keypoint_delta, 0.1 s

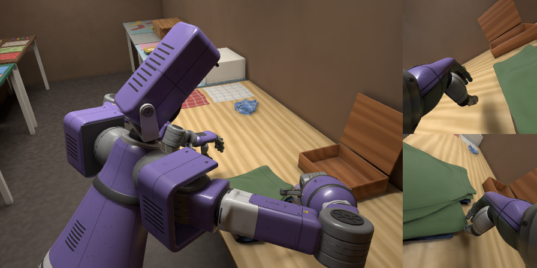R 286 756 792, 0 100 0, 18 0 98, 15, tips 15 32 124, 21 62 126, 4 62 126, -12 62 122. L 19 684 1054, 30 93 23, -74 38 -56, 40, tips 15 -19 124, 21 -75 125, 4 -75 125, -13 -75 121. Base. Camera 820, -3 49 87, 100 5 0

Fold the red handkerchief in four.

R500496500499500496501500504t500498500i500503500m500503500r500503500 L500500500497502497503498503t500500500i500499500r501499500 B500500500
